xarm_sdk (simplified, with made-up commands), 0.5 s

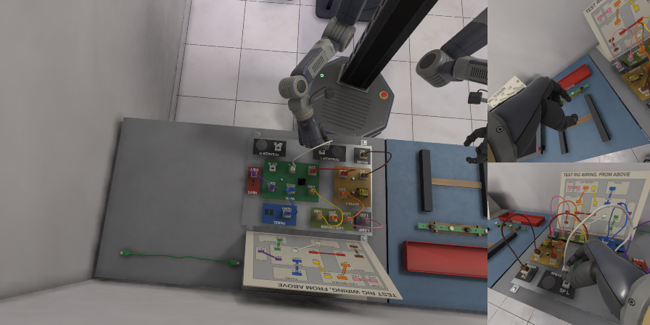R 561 -143 120, -12 61 -79, 97 25 5, 0, tips 15 36 124, 16 59 126, 7 45 63, -10 43 56, -22 42 51. L 510 223 287, 0 -1 -100, -95 -33 0, 17, tips 15 -24 124, 15 -69 125, 6 -44 74, -10 -41 66, -22 -39 60. Base. Camera 972 -301 1206, -23 -7 -97, -33 94 1
right.set_servo_cartesian([560.6, -143.0, 119.6, 176.2, -38.0, 107.1])
right.set_gripper_position(2)
right.move_thumb(15.3, 36.3, 124.4)
right.move_index(15.7, 58.6, 125.9)
right.move_middle(6.7, 44.6, 63.4)
right.move_ring(-10.3, 43.3, 56.5)
right.move_little(-22.0, 41.5, 51.0)
left.set_servo_cartesian([509.8, 222.5, 287.2, 179.8, -0.3, -70.9])
left.set_gripper_position(153)
left.move_thumb(14.6, -24.2, 124.2)
left.move_index(15.4, -69.2, 125.4)
left.move_middle(6.0, -43.7, 74.3)
left.move_ring(-9.7, -40.7, 65.9)
left.move_little(-21.7, -39.0, 59.5)
base.move(0.0, 0.0, 0.0)

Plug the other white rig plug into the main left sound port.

right.set_servo_cartesian([559.9, -142.6, 66.9, 177.3, -42.0, 105.0])
right.set_gripper_position(0)
right.move_thumb(16.3, 46.2, 121.5)
right.move_index(17.7, 48.6, 122.9)
right.move_middle(6.7, 45.6, 62.4)
right.move_ring(-10.3, 43.3, 55.5)
right.move_little(-21.4, 41.7, 51.5)
left.set_servo_cartesian([509.9, 222.6, 287.2, 179.8, -0.3, -70.9])
left.set_gripper_position(150)
left.move_thumb(14.2, -24.3, 124.2)
left.move_index(15.3, -69.4, 125.4)
left.move_middle(5.9, -44.1, 73.9)
left.move_ring(-9.7, -40.8, 65.4)
left.move_little(-21.5, -39.0, 59.6)
base.move(0.1, -0.1, 0.0)
